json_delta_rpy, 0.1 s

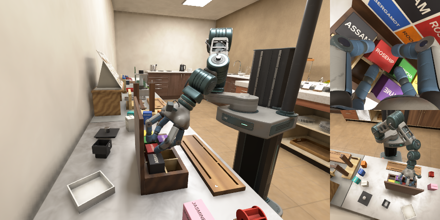R 639 68 110, 57 -18 -80, -30 -95 0, 57, tips 0 -38 157, 28 0 153, 0 38 157, -30 0 155. Camera 870 507 376, -49 -82 -28, -86 51 2

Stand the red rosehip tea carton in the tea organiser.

{"arm": {"position": {"x": -1.8, "y": -1.5, "z": 11.0}, "rotation": {"roll": 0.0, "pitch": 0.0, "yaw": -1.0}, "grip": 0.37}}
